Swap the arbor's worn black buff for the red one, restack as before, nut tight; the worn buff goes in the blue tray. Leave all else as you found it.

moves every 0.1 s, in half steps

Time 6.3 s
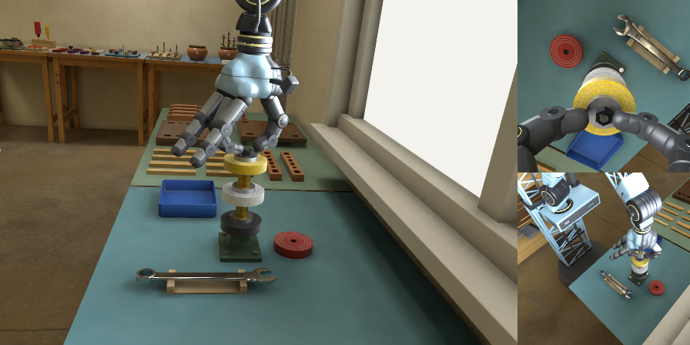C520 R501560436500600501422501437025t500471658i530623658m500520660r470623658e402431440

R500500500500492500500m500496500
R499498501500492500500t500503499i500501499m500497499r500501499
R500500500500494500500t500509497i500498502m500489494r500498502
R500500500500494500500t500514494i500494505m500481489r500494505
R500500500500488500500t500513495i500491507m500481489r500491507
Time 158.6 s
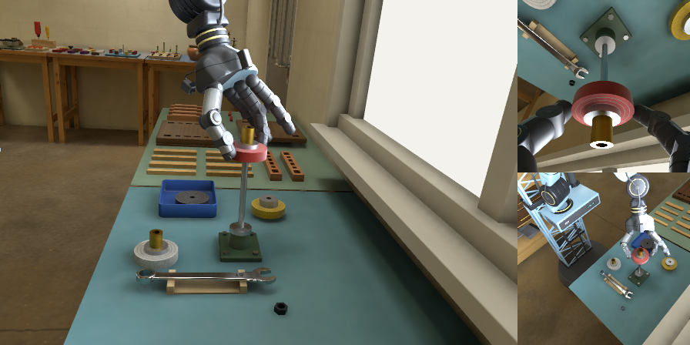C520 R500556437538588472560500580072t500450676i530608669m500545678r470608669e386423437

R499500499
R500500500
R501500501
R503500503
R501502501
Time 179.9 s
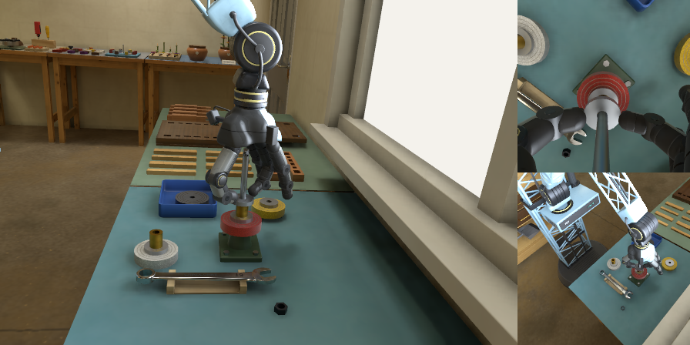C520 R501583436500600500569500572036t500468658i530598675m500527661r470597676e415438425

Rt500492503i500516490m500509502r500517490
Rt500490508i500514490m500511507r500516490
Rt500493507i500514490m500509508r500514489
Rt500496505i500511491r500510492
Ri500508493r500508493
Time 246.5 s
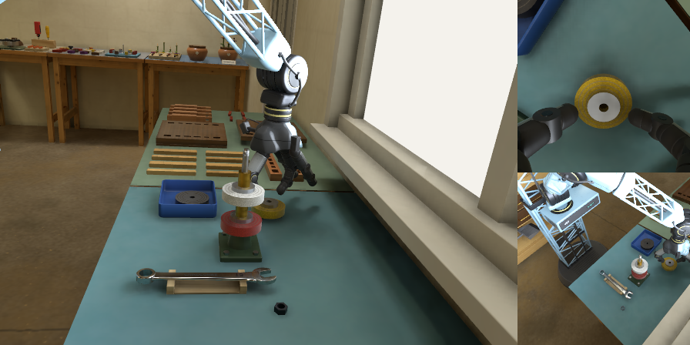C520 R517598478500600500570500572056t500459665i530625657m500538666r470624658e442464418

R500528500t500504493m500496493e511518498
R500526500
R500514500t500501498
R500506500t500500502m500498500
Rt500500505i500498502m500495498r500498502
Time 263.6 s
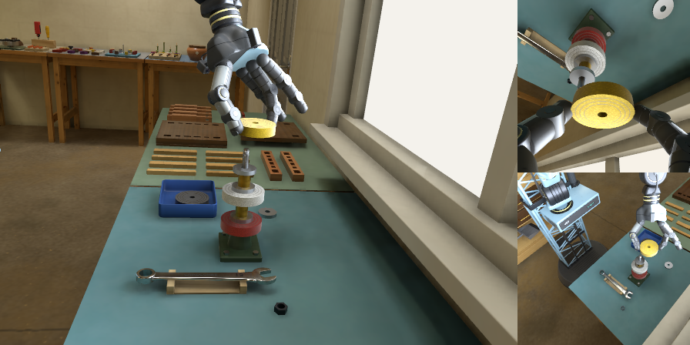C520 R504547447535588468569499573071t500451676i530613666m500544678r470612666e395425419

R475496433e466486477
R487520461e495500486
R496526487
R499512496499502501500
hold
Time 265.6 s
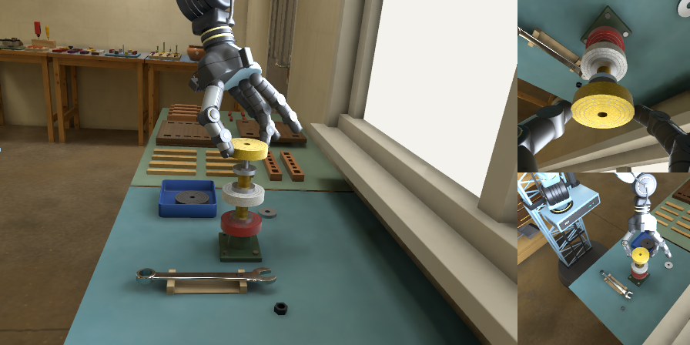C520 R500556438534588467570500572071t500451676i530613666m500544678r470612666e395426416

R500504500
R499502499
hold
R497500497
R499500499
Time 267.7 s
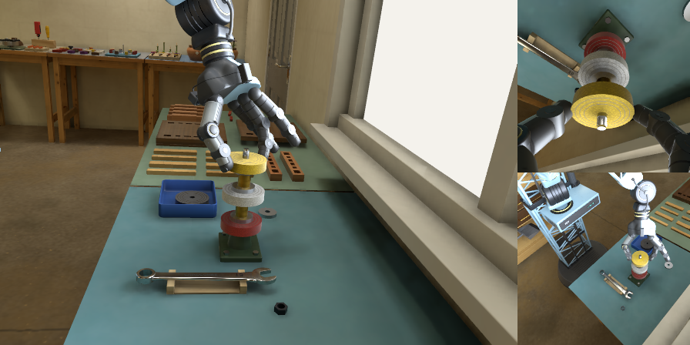C520 R500562437534588467570500572070t500451676i530613666m500544678r470612666e399428417

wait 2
Rt500501500m500498500
Rm500499500
Rt500499500m500501500
hold
Rt500498500m500501500
Rm500501500
Rt500496500m500504500
Rt500493500i500505497m500509500r500505497
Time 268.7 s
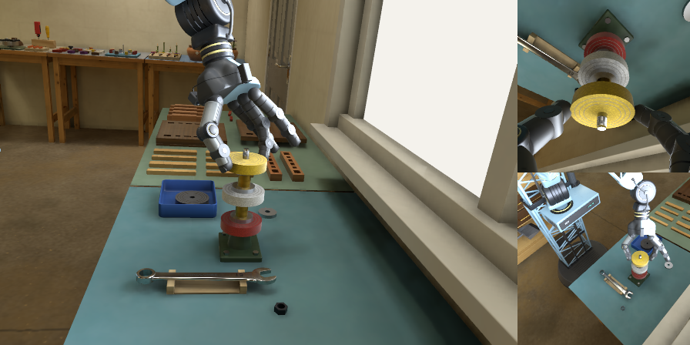C520 R500562437534588467570500572074t500449676i530613666m500546678r470612666e399428417

Rt500490500i500508494m500511500r500508494
Rt500490500i500508493m500511500r500509493
Rt500494500i500505495r500507494
Rr500505496
Ri500505496
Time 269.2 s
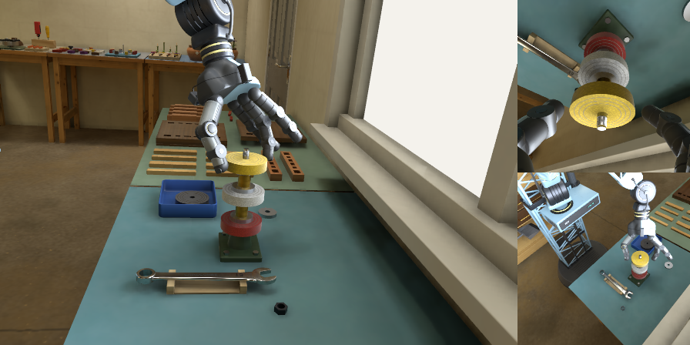C520 R500562437534588467570500572097t500438676i530618663m500559678r470623658e399428417

Rr500502499
R500492500
R499470499i500504496
R499446499
R499430499
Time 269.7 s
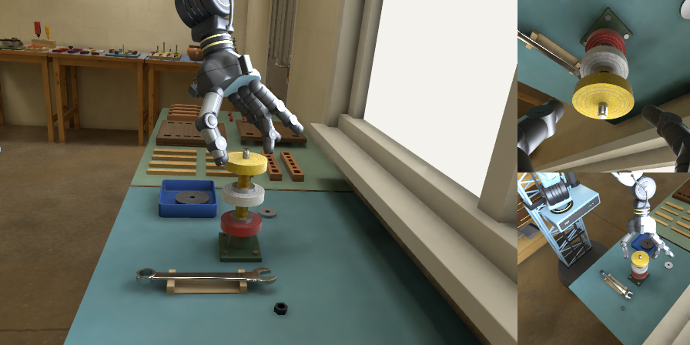C520 R500558437534588467570500572098t500438676i530622659m500559678r470625657e396426417

R499434499i500505496
R501460499i500505496
hold
Ri500501499
hold
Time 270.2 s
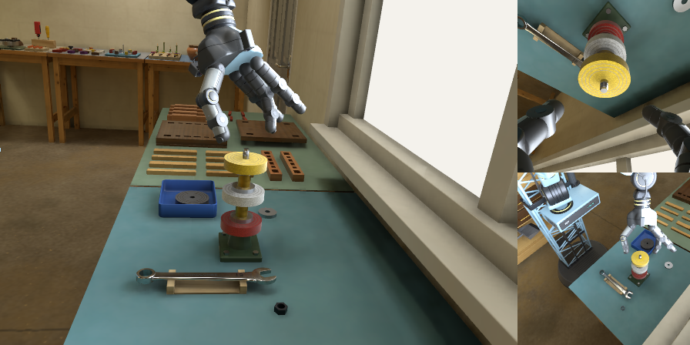C520 R500548437534588467569500572098t500438676i530624657m500559678r470625657e391424417

hold
Rt500497501m500503501
R500500500t500488502m500512501
Rt500479502m500521501
Rt500474500m500525500
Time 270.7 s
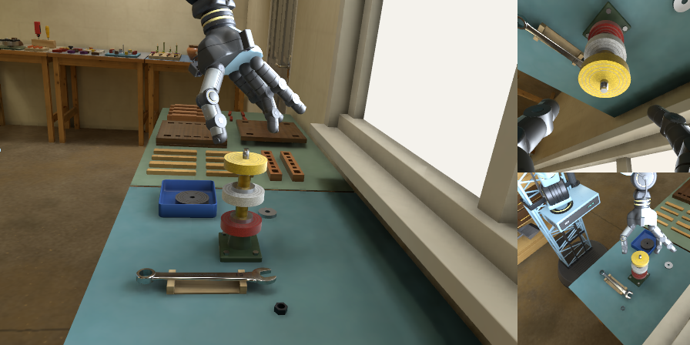C520 R500548437534588467570500572119t500428678i530623658m500570680r470625657e391424417

Rt500482499m500520498
hold
Rt500493498m500504499
Rt500496499
Rt500498499m500499500
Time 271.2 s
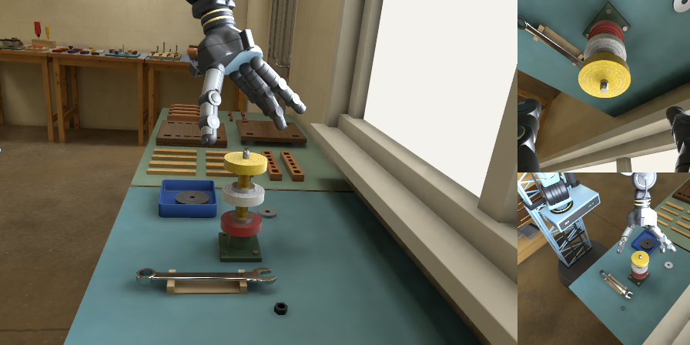C520 R500548437534588467570500572152t500408676i530623658m500590678r470625657e391424417

R504488510503500503500t500504499m500495500
R510470526507500507500t500507500m500492500
R524476554513500512500t500510500m500490500e533514486
R534502577520500520500t500510500m500490500
R542530589521500524500t500510500m500490500
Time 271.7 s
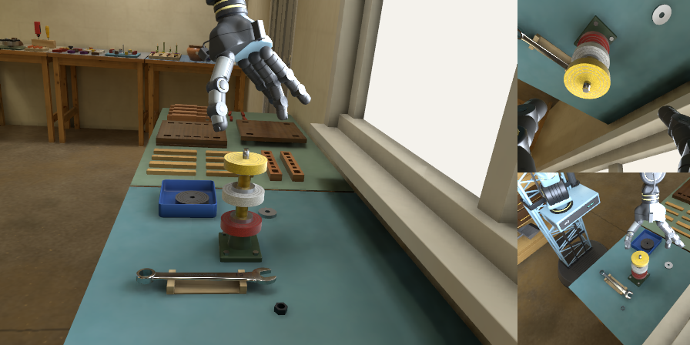C520 R504545447527593475570500572137t500418677i530623658m500578679r470625657e397426415

R542544592521500524500t500508499m500489499
R535556587521500521500t500506499m500489499
R533568575520500520500t500506500m500489500
R529580565517500517500t500506500m500490500
R524590557515500514500t500508500m500489501e581568497
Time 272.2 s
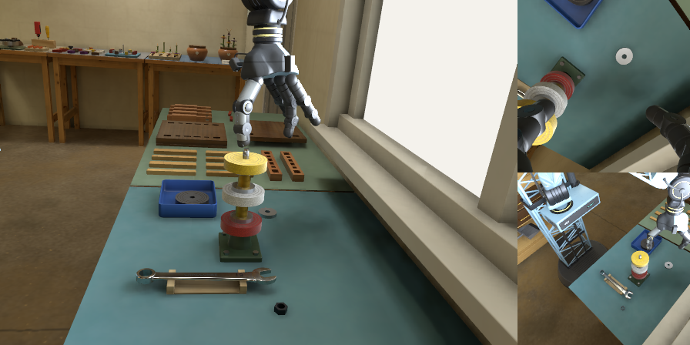C520 R513560467508599490570501572112t500428676i530623658m500562678r470625657e421442415

R514592546512500511500t500509500m500489500e568562498
R508590533509500508500t500509500m500488500e555554499
R506586524507500505500t500509500m500489497
R512586519505500503500t500509500m500489492
R512594516505500503500t500509500m500495497
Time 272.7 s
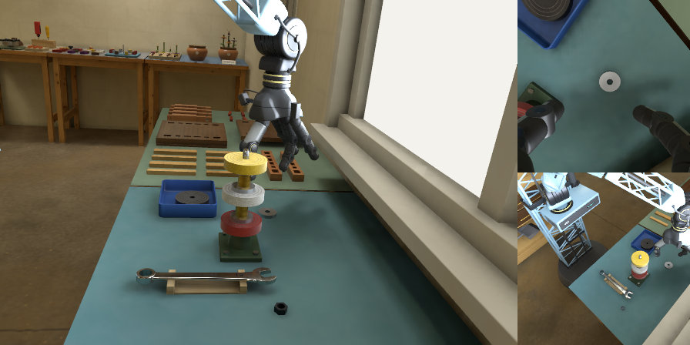C520 R515580476501600497570501572086t500438676i530623658m500547677r470625657e436456416

R509602513t500509500m500496495
R503596506503500500500t500509499
R500578503t500509496m500498497e530542500
R499548501t500510492e519528497
R500522500t500502500i500501499m500496498r500499500e509512498
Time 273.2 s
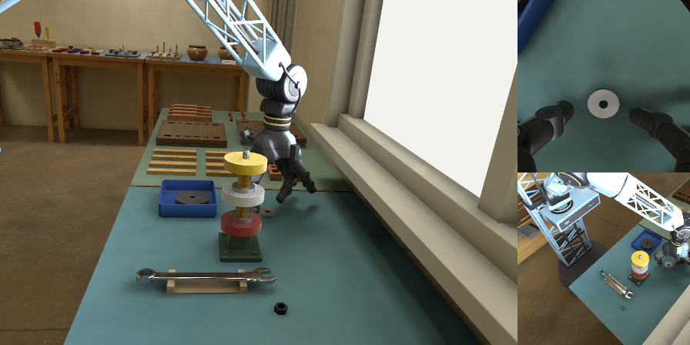C520 R517603478500600499570501572065t500453673i530623658m500541670r470625657e445468418

Rm500500499r500500499
Rt500502496m500501500r500501499
Rt500505498m500498500r500501500
R499500499t500502498i500502498m500499497r500501500
R499506499t500502495m500496492
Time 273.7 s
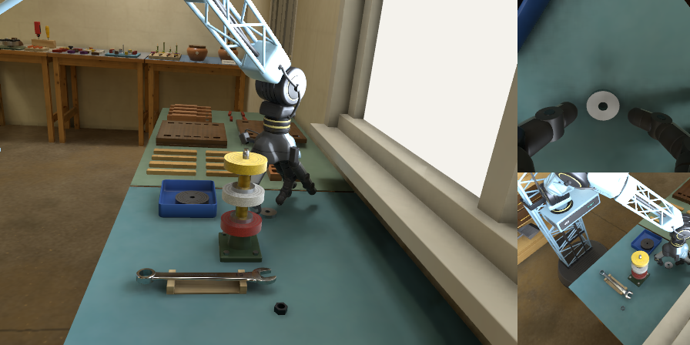C520 R517604478500600500570500572059t500456671i530622659m500538669r470625657e445468418

R499514499t500505491
R499518501m500498495
R499518501t500503493m500499498
R500518500t500502496
R499516499t500501496
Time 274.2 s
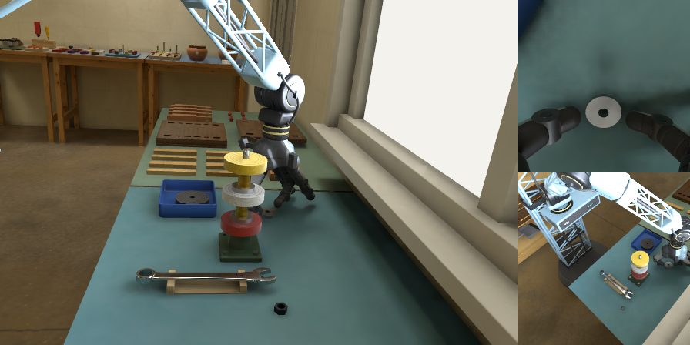C520 R517608478500600500570500572049t500462660i530622660m500535661r470625657e446470418

R500510500t500499504i500502498m500497499r500499501
Rt500497505i500503497m500500499r500500499
Rt500500501i500504496m500501500
Rt500501497
Rt500502496i500503497m500499500r500503498
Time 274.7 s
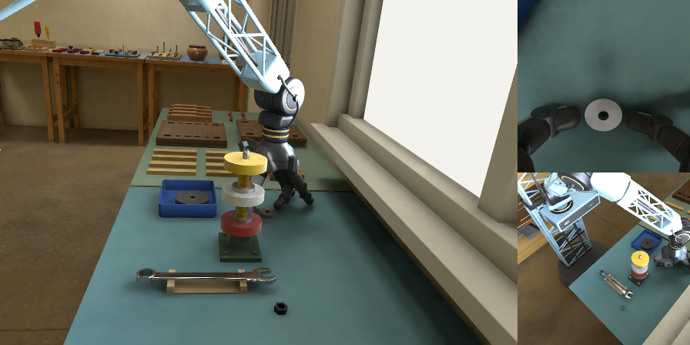C520 R517609478500600500570500572050t500462661i530621660m500535661r470621661e447471419

Rt500504497m500495499
Rt500507498m500491499
Rt500510499i500504496m500489500
Rt500509500m500490500
Rt500506500m500495500
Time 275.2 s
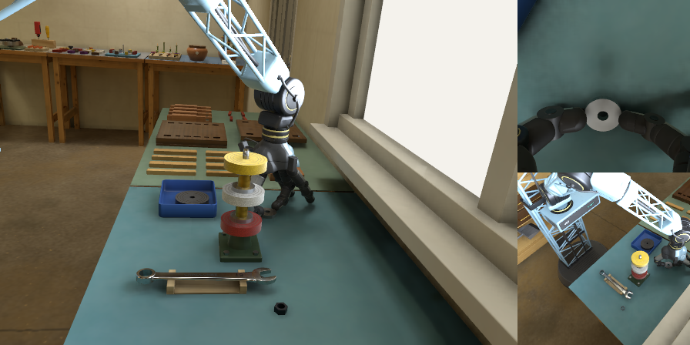C520 R517609478500600500570500572035t500469659i530620661m500527661r470624657e447471418

Rt500502499i500504496m500496498r500499501
Rt500505497i500501499m500490495r500493506
Rt500508495i500497503m500485492
Ri500494505r500492506
Rt500510496i500493505m500485493r500492506
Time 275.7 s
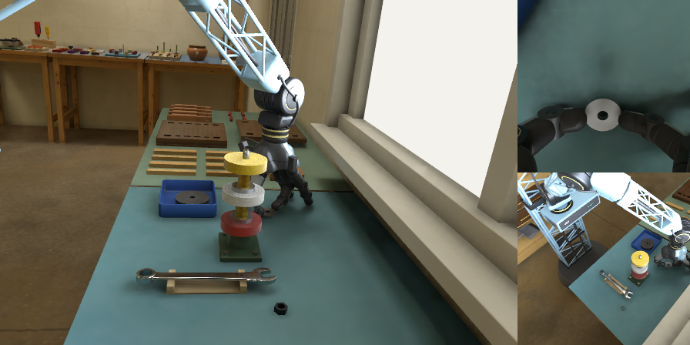C520 R517609478500600500570500572034t500469658i530617664m500526660r470618663e447471419

Ri500493505r500492506
R500498500i500494504r500492505
R499498499i500493505r500492505
R499496499t500510495i500493505r500492505
R499488499r500492505
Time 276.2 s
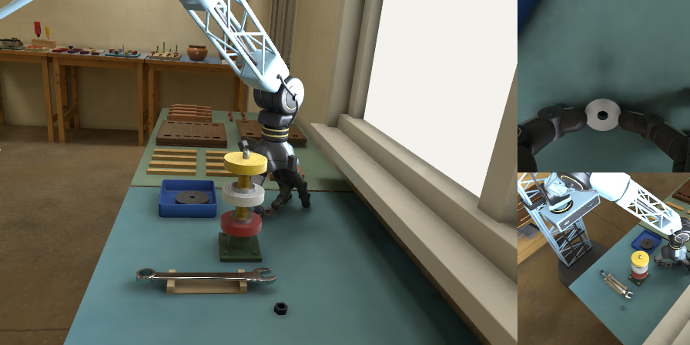C520 R517609478501600500570499572034t500469659i530610669m500526660r470608669e446470418

R500478500i500498501r500492505
R500460500r500492505
R501442499r500493503
R499420493
R496404487
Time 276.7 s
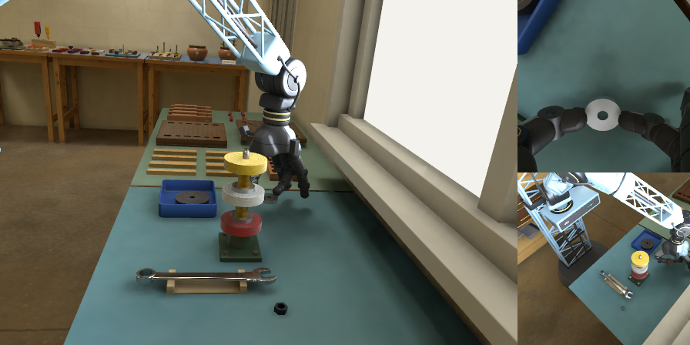C520 R516597478500600500570500572034t500469659i530603673m500526660r470597675e442464417

R492396483r500498501
R490398477501500501500e458452471
R489402467e457454466
R487402458e452454468
R484404450e447450467
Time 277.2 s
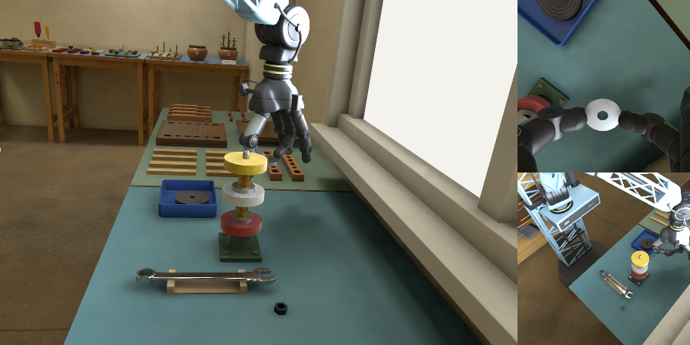C520 R514572471500600500570499572034t500469659i530603673m500526660r470595676e430451410

R479408441e442450466
R477416429
R473424422
R471430416
R467438412
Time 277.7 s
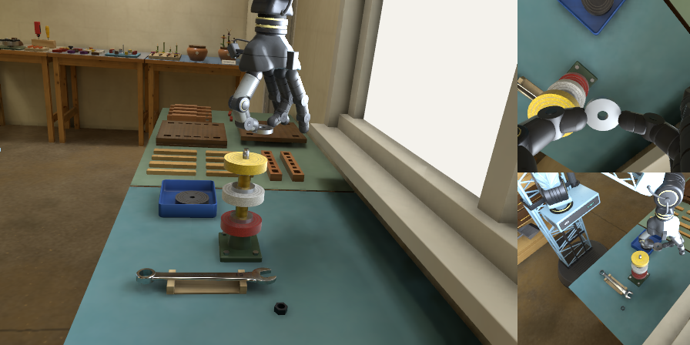C520 R508551453501600501569499572034t500469659i530603673m500526660r470595676e414438401

R468462410
R469494415
R479524438
R488540468e502506482
R496534493
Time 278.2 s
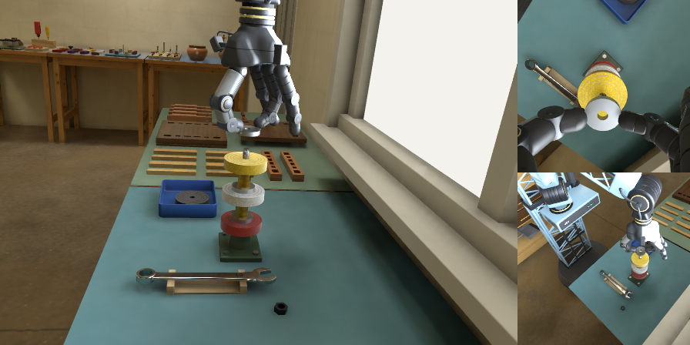C520 R501550436500600501570499572034t500469659i530603673m500526660r470595676e405433395

hold
hold
hold
hold
R500510500
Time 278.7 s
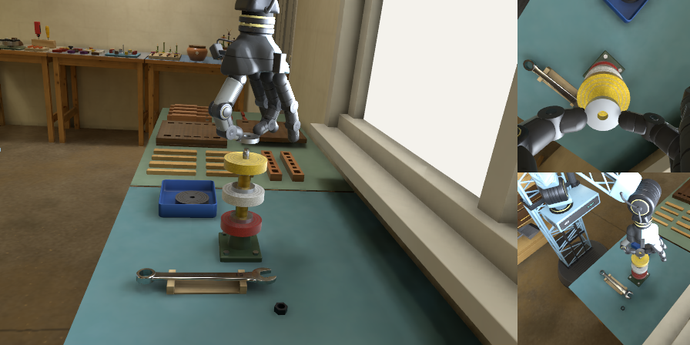C520 R501553436500600500570500572034t500469659i530603673m500526660r470595676e406434394

R501518501
R501522501
R500518500
R499514499
R499510499
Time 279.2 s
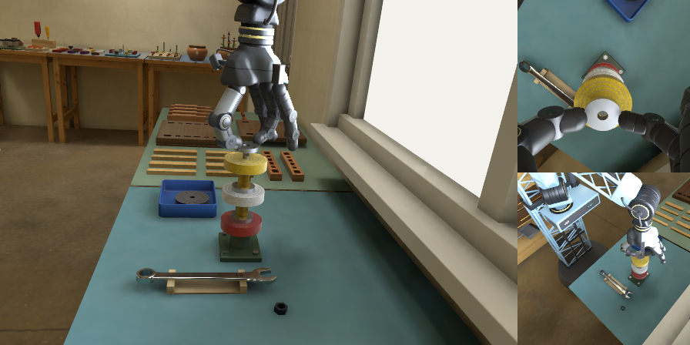C520 R501557436500600500570500572034t500469659i530603673m500526660r470595676e408435394

R501506499
hold
hold
hold
R500502500
R499506501
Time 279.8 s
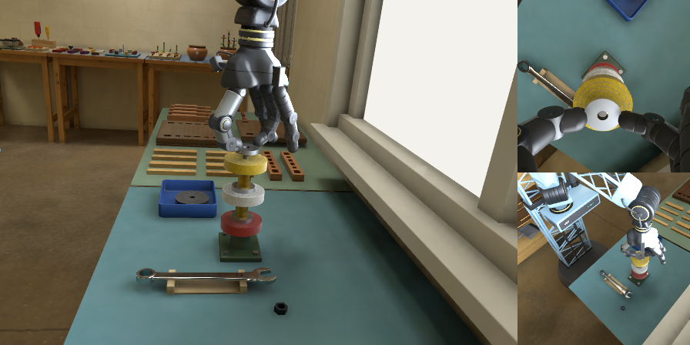C520 R501558436500600500570500572034t500469659i530603673m500526660r470595676e408436394

R499510501
R500508500
R500506500
R499504499
hold
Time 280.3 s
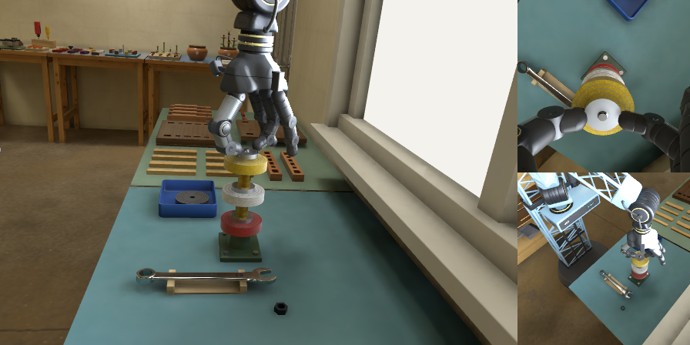C520 R501560436500600500570500572034t500469659i530603673m500526660r470595676e409436394

R500502500
hold
hold
R500500500
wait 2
R499504501497500500500
R499508501
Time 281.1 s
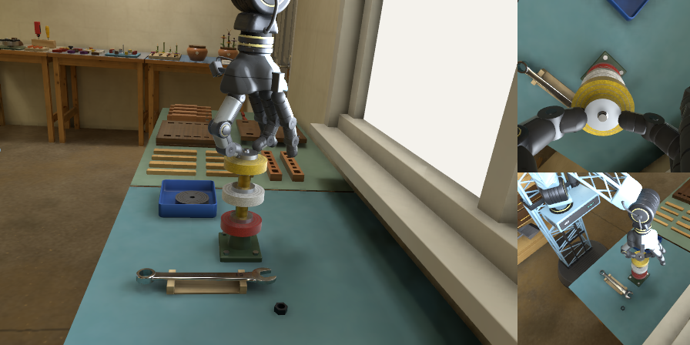C520 R501560436500600500570500572034t500469659i530603673m500526660r470595676e409436394

hold
hold
hold
Rt500505497i500503499m500493497
R500500497503498500500t500500499i500501500m500499500
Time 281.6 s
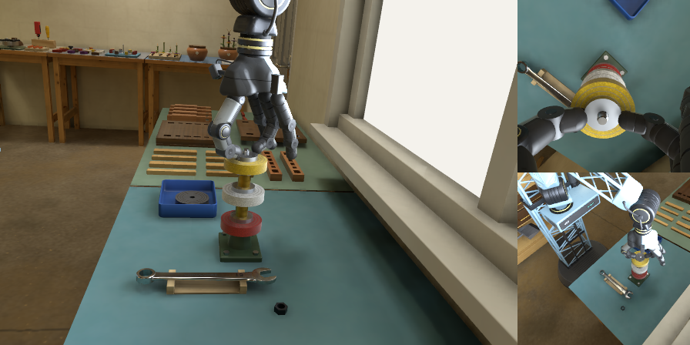C520 R501561436500600499570501572034t500469659i530603673m500527660r470595676e410436395

R500498497t500499500m500501500
R500494497
R500478500t500498501m500502500
R500458500t500497500i500507495m500504500r500510495
R499446499t500494500i500512492m500507500r500517491
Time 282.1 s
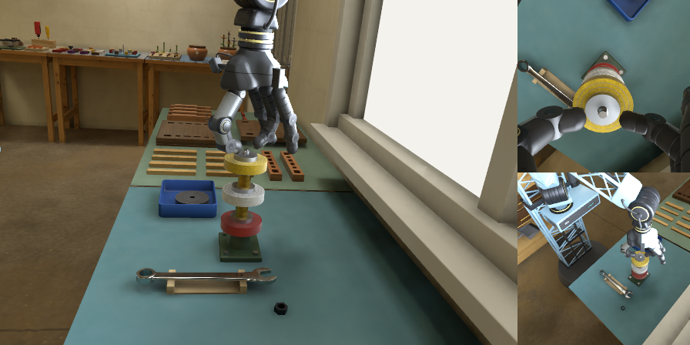C520 R501559436500600500569500572036t500468659i530603674m500528661r470595676e408435394

R499446499t500491505i500518487m500509504r500520488
R500466500t500490509m500510508r500516489
Rt500494507i500507494r500513490
Ri500505495r500510492
R500500500t500498502i500505495
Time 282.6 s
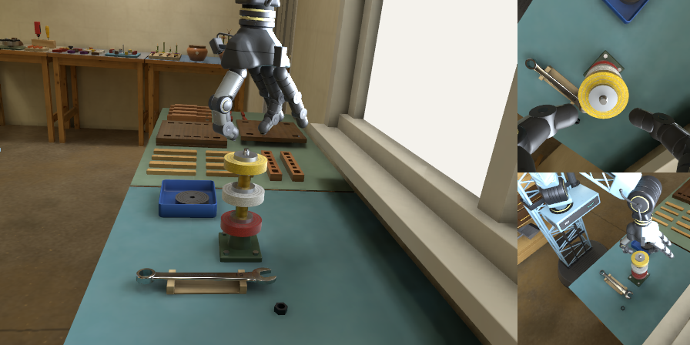C520 R501550436500600500569500572059t500458666i530619662m500540668r470619661e404433395

Rt500500501i500506495m500500501
R504508486500502500500t500506494m500496495r500502498
R515524463500504500500t500512490m500492492e513514478
R526542436500508500500t500512491m500490492e523524466
R533554420500510500500t500508494m500490495
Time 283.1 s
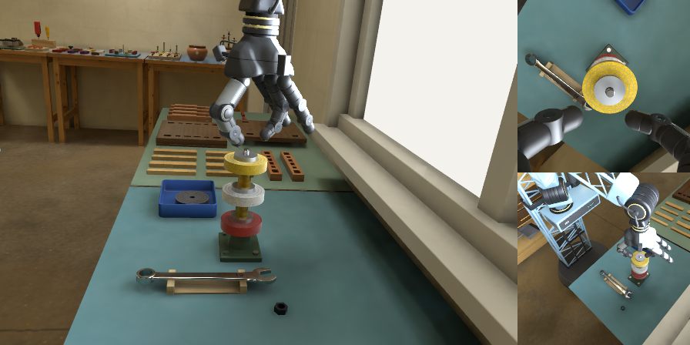C520 R504554430500600500571500571044t500466661i530625657m500533662r470625657e407436392

R536560411500510500500m500491498
R535562410500510500500m500494500
R536562409500510500500t500501500
R536560409499510499500t500502501m500499500
R532564413499508499500t500499501m500498499e532542458
